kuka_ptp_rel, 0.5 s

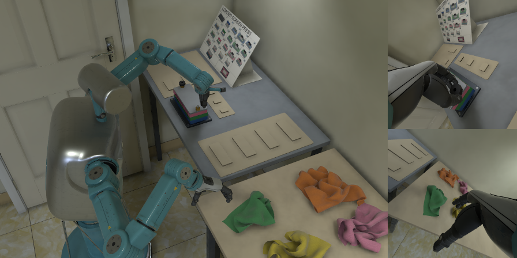R joints 123 84 -75 123 86 -87 39, 474 -370 194, 0 0 -100, 100 0 0, 96, tips 15 -12 123, 21 106 124, 4 106 125. L joints 137 22 -119 86 97 -106 137, 580 226 135, 0 0 -100, -8 -100 0, 26, tips 15 -25 124, 24 -66 126, 6 -66 125. Torso joints 159. Base. Camera 273 -1202 1318, 13 72 -68, 98 -20 -2

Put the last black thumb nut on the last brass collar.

R: PTP_REL {A1 -0.11, A2 0.08, A3 -0.08, A4 0.02, A5 -0.06, A6 0.14, A7 -0.03}
L: PTP_REL {A1 2.24, A2 0.77, A3 -4.85, A4 0.65, A5 7.92, A6 -1.46, A7 10.75}
L: GRIP(11.0)
